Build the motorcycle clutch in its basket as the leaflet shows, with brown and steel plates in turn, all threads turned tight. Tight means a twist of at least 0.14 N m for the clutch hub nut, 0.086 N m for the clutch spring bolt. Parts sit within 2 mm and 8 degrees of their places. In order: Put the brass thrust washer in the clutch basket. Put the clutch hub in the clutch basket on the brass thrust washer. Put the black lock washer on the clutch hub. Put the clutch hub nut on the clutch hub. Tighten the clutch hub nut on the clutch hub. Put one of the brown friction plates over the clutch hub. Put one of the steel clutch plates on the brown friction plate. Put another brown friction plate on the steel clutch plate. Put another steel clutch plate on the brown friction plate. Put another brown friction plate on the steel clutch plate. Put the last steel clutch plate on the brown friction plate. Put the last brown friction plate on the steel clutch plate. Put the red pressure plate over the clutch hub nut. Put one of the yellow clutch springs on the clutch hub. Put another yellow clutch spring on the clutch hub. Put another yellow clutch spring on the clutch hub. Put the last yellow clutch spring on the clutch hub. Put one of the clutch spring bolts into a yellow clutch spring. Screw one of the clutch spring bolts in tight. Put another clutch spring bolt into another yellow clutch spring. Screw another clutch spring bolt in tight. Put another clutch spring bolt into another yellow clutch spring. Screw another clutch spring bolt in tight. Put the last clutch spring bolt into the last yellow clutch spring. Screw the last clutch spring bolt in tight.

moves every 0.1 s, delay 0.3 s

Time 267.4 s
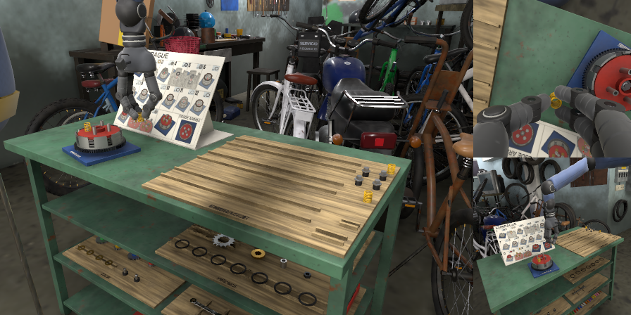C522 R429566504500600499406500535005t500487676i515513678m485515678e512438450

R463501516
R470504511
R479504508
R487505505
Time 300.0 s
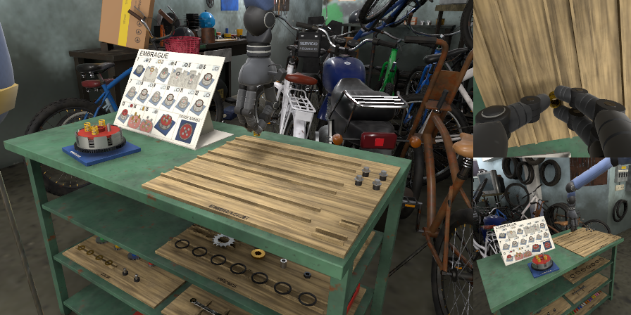C522 R510571487500600500428500431004t500486676i515512678m485513678e563433405

R434496514500478501500
R434497514500478501500
R435496514500478500500e458498536
R435497513500478500500e454498536
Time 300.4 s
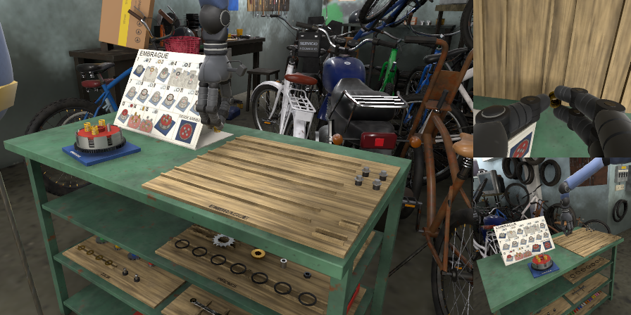C522 R483570494501600500454500411004t500486676i515512678m485513678e549431422

R434497514500478500500e453500534
R435498513500478500500e451501532
R435497514501478500500e448498530
R436497514501478500500
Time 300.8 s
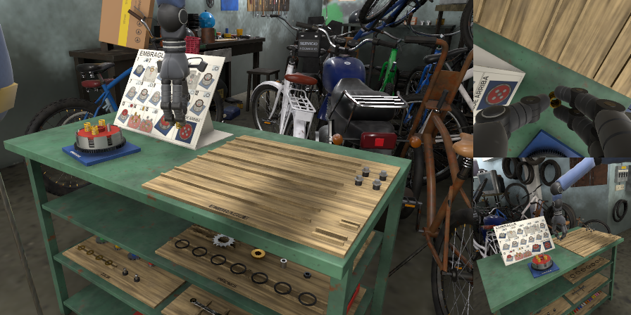C522 R456569500500600499484499401004t500486676i515512678m485513678e531430438

R437498513500480500500
R443499511500486501500
R449499511501492501500
R459499508501496500500
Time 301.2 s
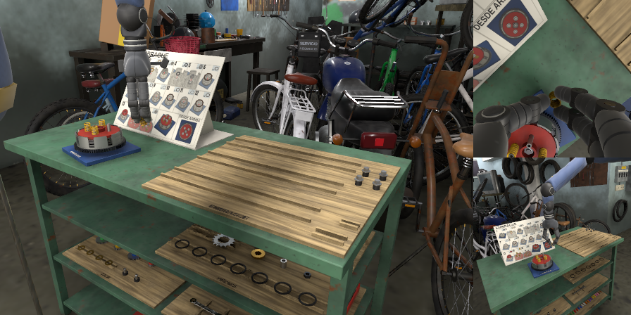C522 R429569506501600499516499401004t500486676i515512678m485513678e509428451

R467500506e470503510
R477500504
R485501503
R492501501
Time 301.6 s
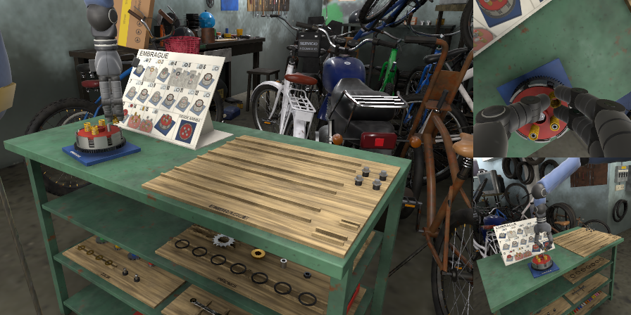C522 R410569510500600499527499404004t500486676i515512678m485513678e491430458

hold
hold
hold
hold
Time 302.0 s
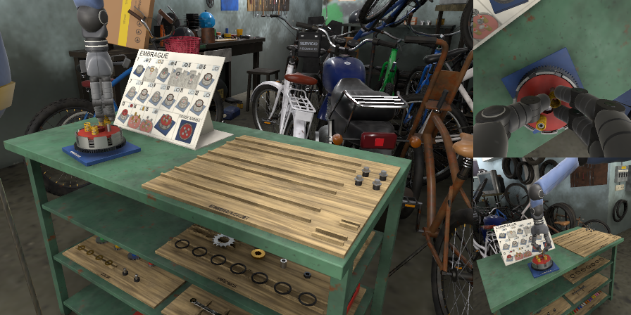C522 R404570511500600500527500404004t500486676i515512678m485513678e484431460

hold
R499499499
hold
hold
R500499500
R500499501
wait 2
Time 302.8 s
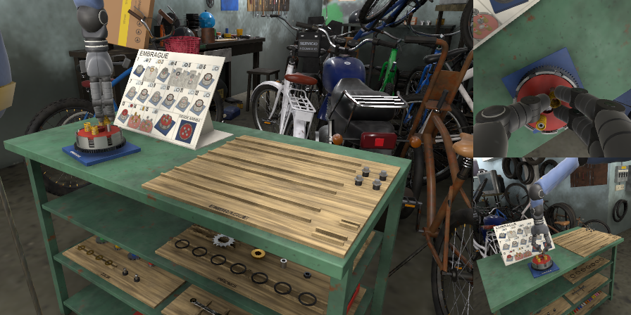C522 R404570511500600500527500404004t500486676i515512678m485513678e485431460

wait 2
R498500499
hold
R498501499
R499501500m500494497
R499502500
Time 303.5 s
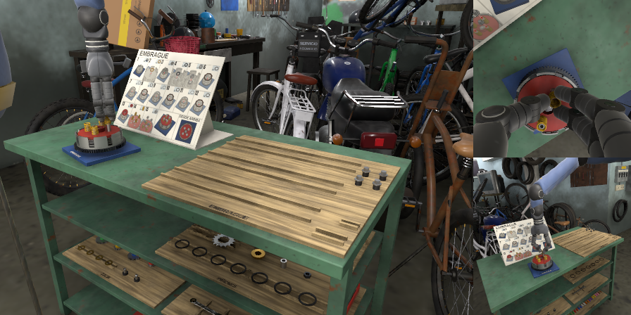C522 R404570512500600500527500404004t500486676i515512678m485513678e485431460

R499501499
R499501499
hold
R498500499
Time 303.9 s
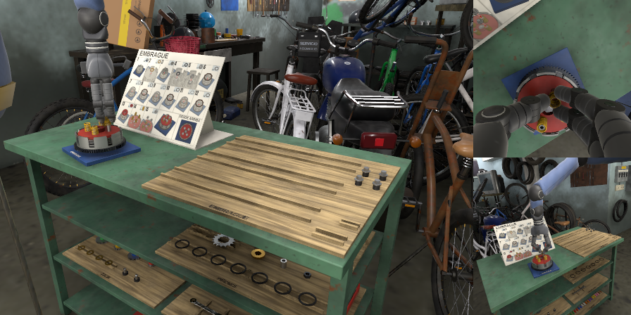C522 R404571512500600500527500404004t500486676i515512678m485512678e484432460

hold
hold
R499503499
R499507499
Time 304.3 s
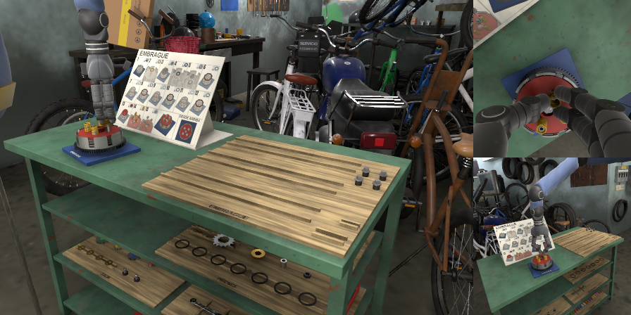C522 R404572512500600500527500404004t500486676i515512678m485512678e484432460

R499508499
R498505500
R498502499
hold
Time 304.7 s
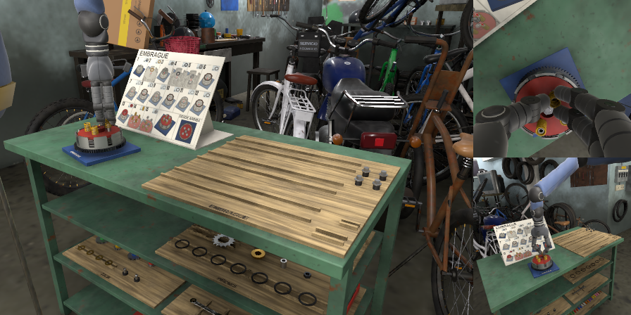C522 R404573512500600500527500404004t500486676i515512678m485512678e484434461

hold
Rm500496499
Rt500505498i500496499m500497499
Rt500502500i500499500m500499500
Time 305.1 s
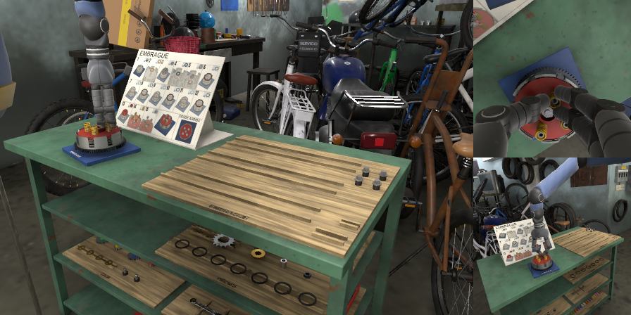C522 R404575512500600500527500404004t500486676i515512678m485512677e484435461

Rt500499500i500501500m500501500
Rt500498500i500502500m500502500
Rt500497500i500504500m500503500
Rt500496500i500505500m500505500
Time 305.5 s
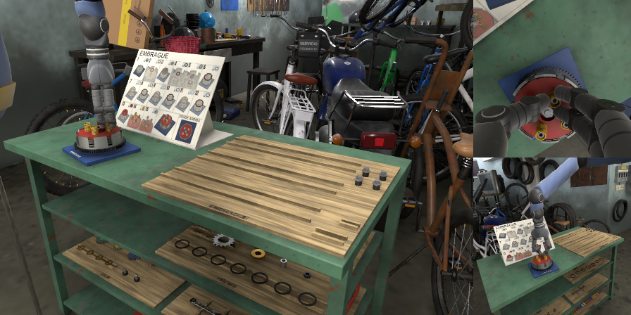C522 R404575512500600500527500404005t500485677i515512678m485513678e484435461

Rt500492500i500510500m500508500
Ri500508500m500507500
Rt500496500i500505500m500505500
hold
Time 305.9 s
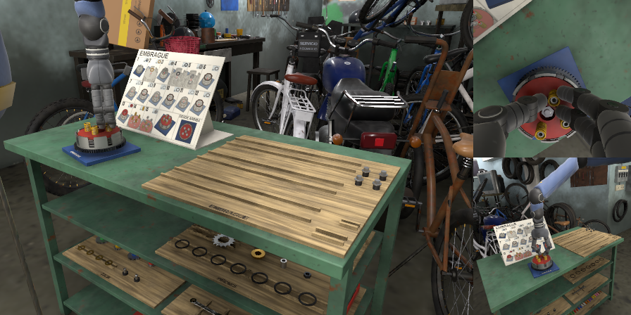C522 R404575512500600500527500404014t500481677i515517678m485517678e484435461

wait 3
R499495499
R499490499
R499484500
R499481500
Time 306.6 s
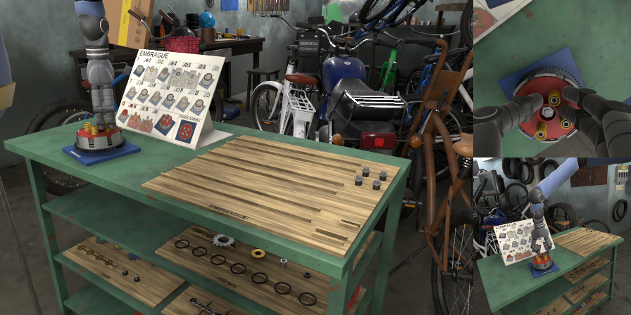C522 R404575512500600500527500404025t500475677i515523678m485523678e484435461

R499482499
R499486499
R499492499
hold
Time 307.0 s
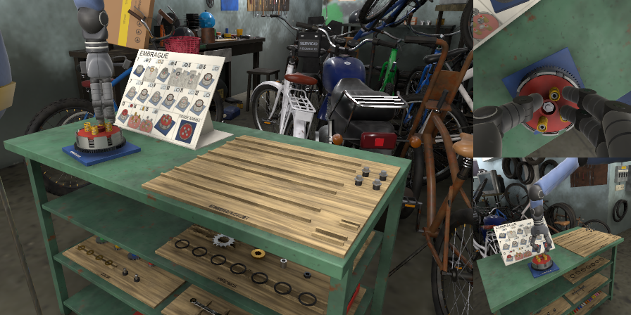C522 R404570512500600500527500404025t500475677i515523678m485523678e485431460

hold
hold
R509499496t500497500i500503500m500503500
R520500492
R533501487500502500500
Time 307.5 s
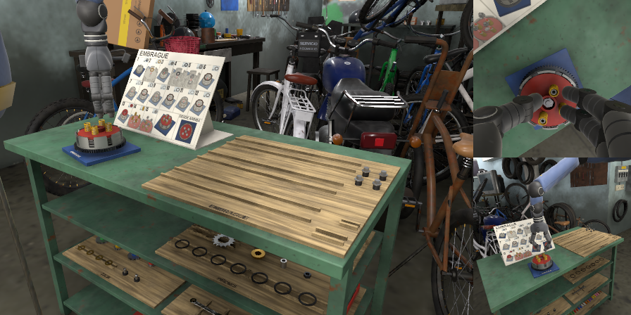C522 R404566512500600500527500404025t500475677i515523678m485523678e485429460

R541502484500504500500e538499487
R550503481500505500500e545500483
R556503479500506500500e549499479
R558504478499506500500e551501476
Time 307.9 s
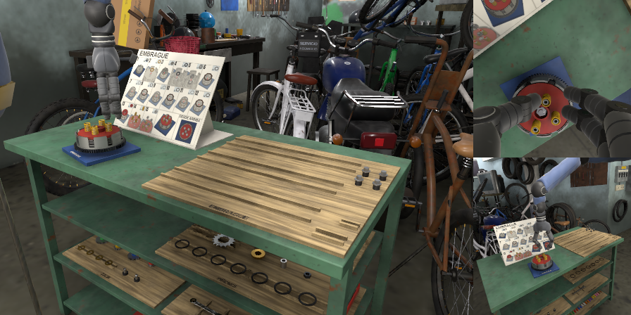C522 R412567509500600500526500403030t500473677i515526678m485525678e493429457

R559503478499506500500e551500473
R559503478500506500500e549501471
R558503478500506500500e548502469
R558502478499506500500e545501468
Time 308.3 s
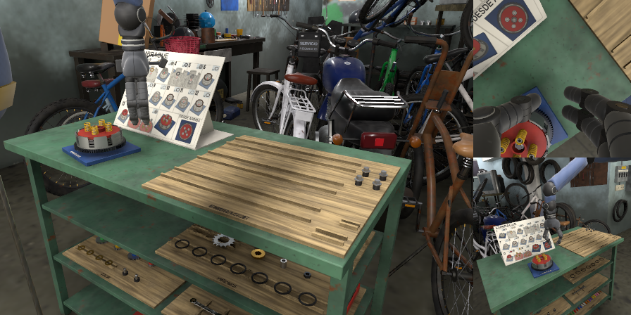C522 R435568501500600500518500402031t500472677i515526678m485526678e513428449

R559503478499506499500e543501467
R559503478500506499500e541501465
R559503478500506500500e541502462
R559503478500506500500e540503460
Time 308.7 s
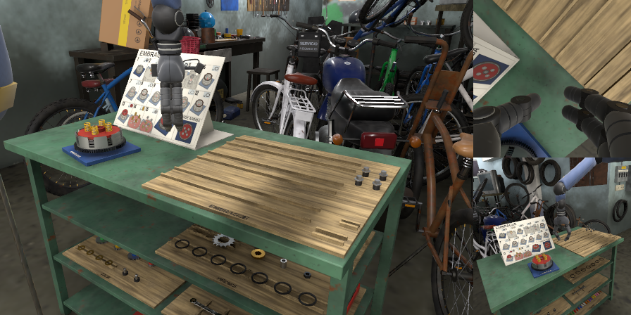C522 R460570492499600500510500400031t500472677i515526678m485526678e534427435

R559503478499506499500e536502461
R559503477499506499500e534504460
R558503478500505499500e533503458
R559502478500506499500e531503457
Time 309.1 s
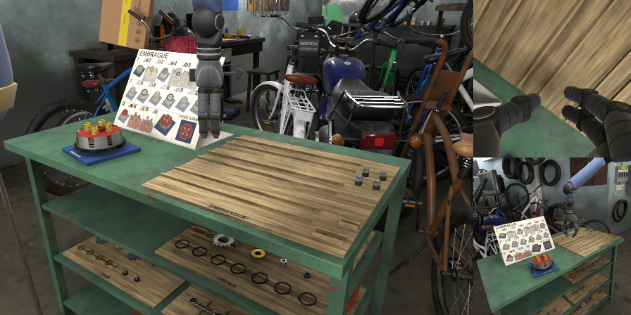C522 R485572483499600501501501400031t500472677i515526678m485526678e552427419

R559503478500506500500e527505459
R558504478500506500500e528510455
R558504478500506499500e529528451
R559505477500506499500e527533449
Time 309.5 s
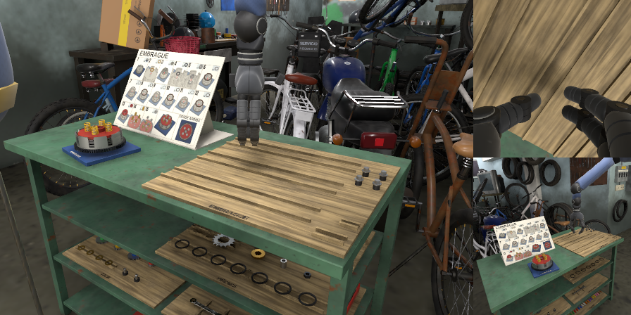C522 R514574473500600500491500400031t500472677i515526678m485526678e569428396

R560505478500506499500e523528451
R558506479500506499500e518524456
R555506479500505499500e513514464
R549508480500504499500
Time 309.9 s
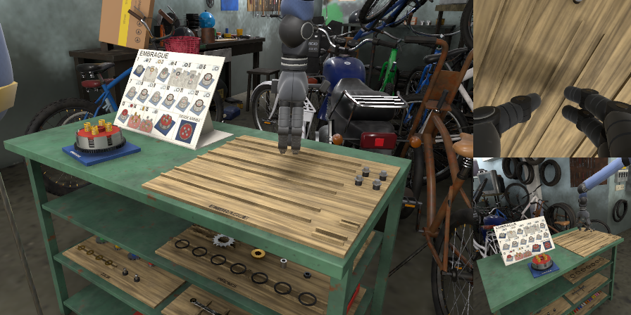C522 R535576465500600500484500401031t500472677i515526678m485526678e578436380

R543506484
R534509486
R527507490
R517507493
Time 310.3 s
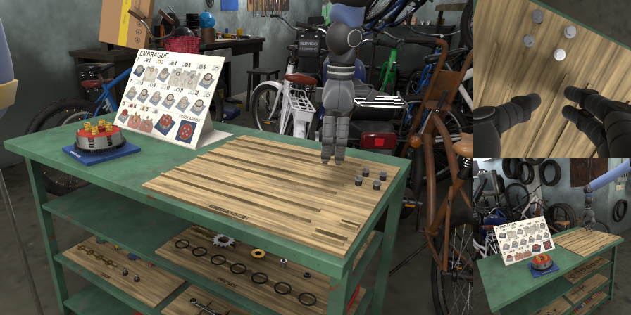C522 R559579456500600500477500403031t500472677i515526678m485526678e584442363

R509506496
R504503498
R501500498500501500500
hold
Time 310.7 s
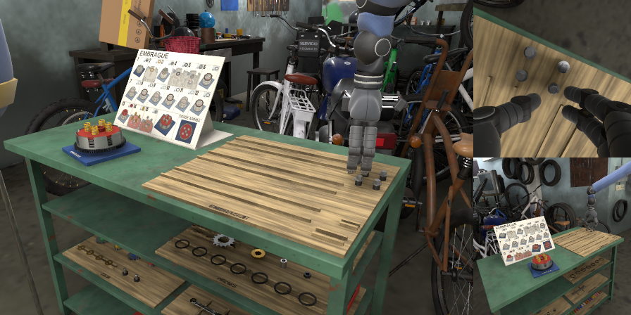C522 R571583452500600500476500403031t500472677i515526678m485526678e585444358

hold
R499508501500499499500e499510506
R500516502
R500518501500499500500
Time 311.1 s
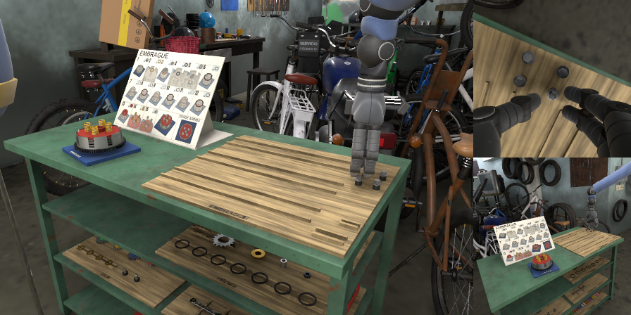C522 R573585451500600500475500403031t500472677i515526678m485526678e586445357

R499510501
R498506499
hold
hold
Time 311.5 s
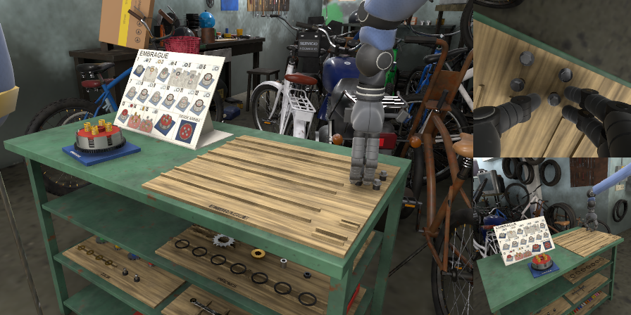C522 R573590452500600500477500403031t500472677i515526678m485526678e585448359

hold
Rt500504500i500496500m500496500
Rt500505500
Rt500505500i500496500m500496500
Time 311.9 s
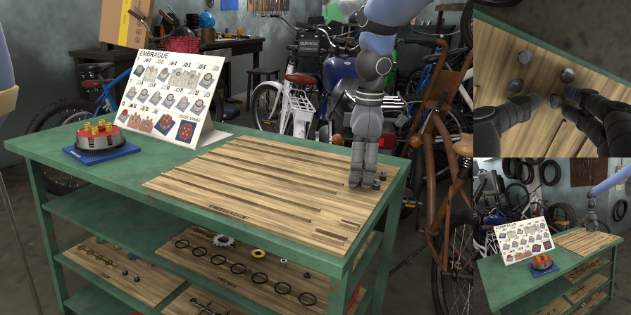C522 R573592452500600500477500403031t500472677i515526678m485526678e585449359

Rt500505500i500495500m500496500
R499498499t500505500m500496500
Rt500505500i500495500m500496500
Rt500505500i500495500m500496500
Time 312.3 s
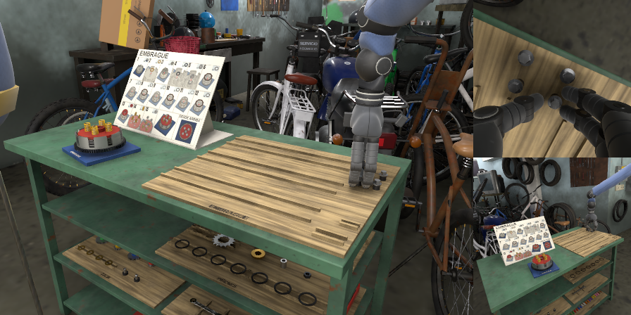C522 R573592452500600500477500403022t500477677i515522678m485522678e585449359

Rt500505500i500495500m500496500
Rt500501500i500495500m500495500
Rt500502499i500499500m500499500
Rt500505498i500497499m500497499
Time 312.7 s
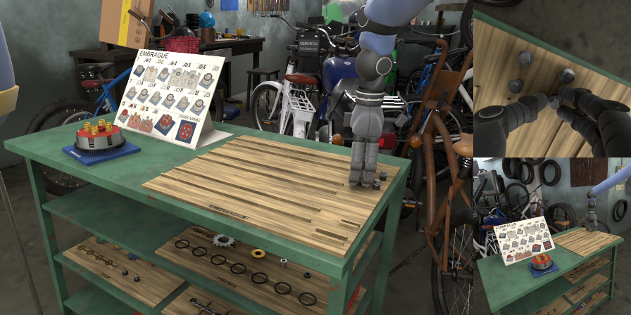C522 R573592452500600500477500403012t500482677i515517678m485517678e585449359

Rt500509497i500496498m500496498
Rt500508497
Rt500508497i500494498m500494498
hold
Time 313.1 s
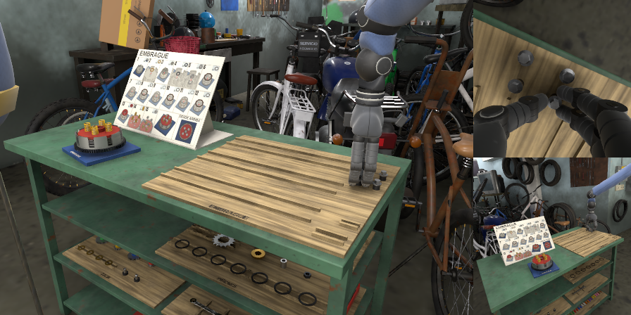C522 R573592452500600500477500403010t500483677i515516678m485516678e585449359

R499494499
R499489499
R499484500
R498481500
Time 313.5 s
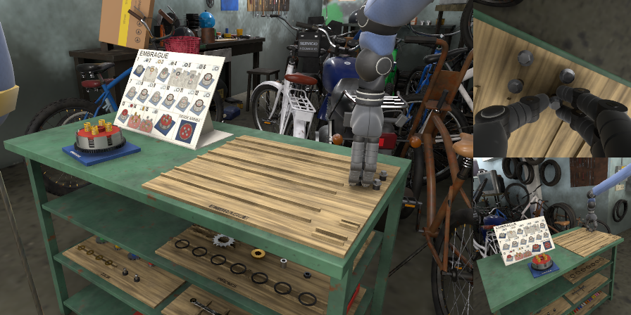C522 R573592452500600500477500403009t500485676i515515678m485516678e585449359

R498481500
R499484499
R500491499
hold
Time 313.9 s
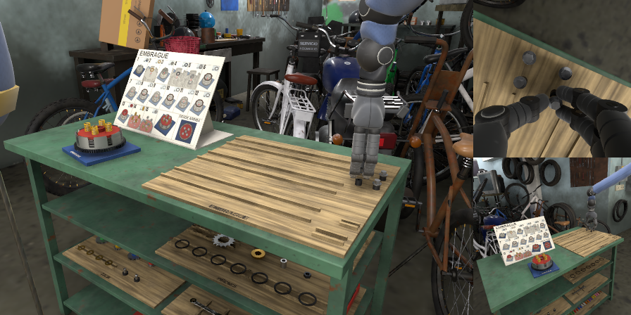C522 R573586452500600500477500403009t500485676i515515678m485516678e585447358

R499498500
hold
hold
hold
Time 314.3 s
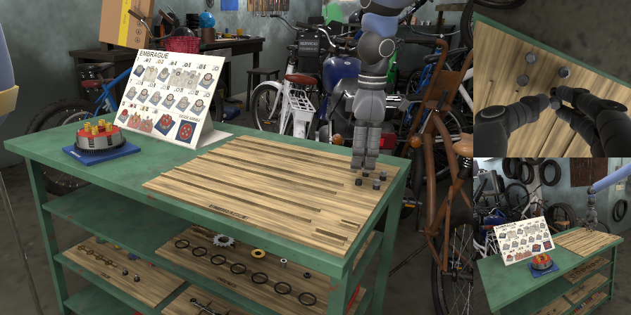C522 R573583452500600500477500403009t500485676i515515678m485516678e586446356

hold
R499497499
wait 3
R491492502
R481485504500498500500
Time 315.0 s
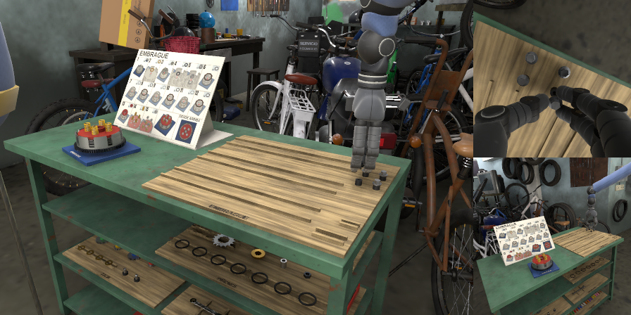C522 R573583452500600500477500403009t500485676i515515678m485516678e586446356

R467482508500490500500
R456485511500482500500e494492521
R446488515499476500500e491489532
R440489517499472499500
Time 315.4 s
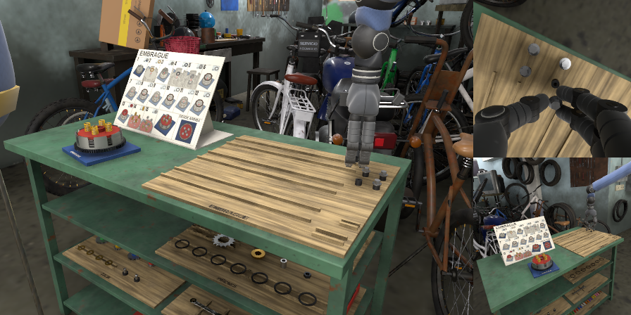C522 R568579453500600500479500402009t500485676i515515678m485516678e586445357

R436491518500470500500
R436492517500471500500
R436493517500471500500e483495542
R436494517500471500500e479494546
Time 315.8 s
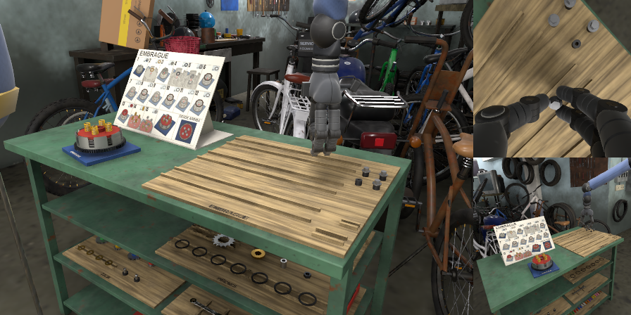C522 R546575460501600500516500401009t500485676i515515678m485516678e582441368

R435495517500470500500e477495546
R436496517500470500500e474497547
R436495517500471500500e472497546
R436495518500471501500e469497546
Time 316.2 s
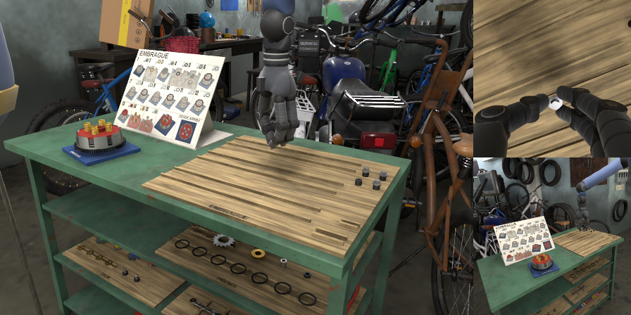C522 R519573467501600500555500417009t500485676i515515678m485516678e575438386

R436497517500471501500e467498545
R436495517500471500500
R435496517500470500500
R435496517500470500500
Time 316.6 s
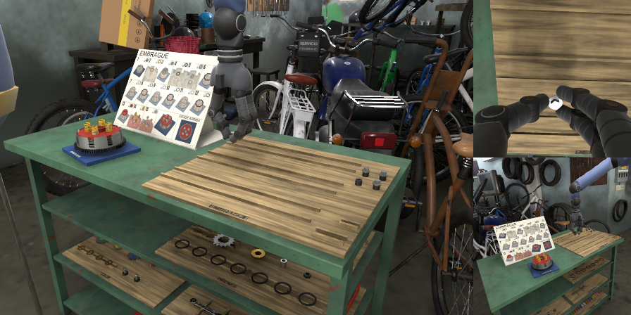C522 R493572475501600500585499448009t500485676i515515678m485516678e563436406

R436496517500471500500e455496542
R437496517500471500500e453495540
R436496517500471500500e451496538
R436496517500471500500e448496536
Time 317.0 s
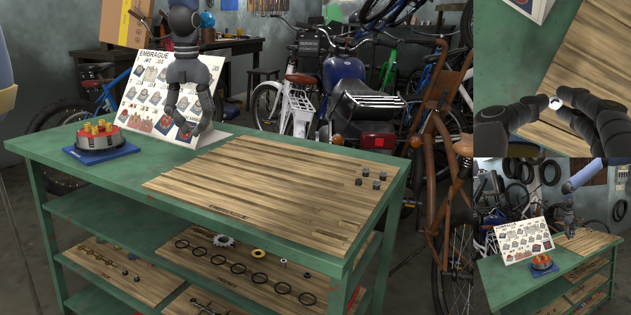C522 R466571482501600500599499488009t500485676i515515678m485516678e546434426

R437497517500471500500
R437497517500471500500
R437497517501471500500t500507498m500493497
R438497516501472500500
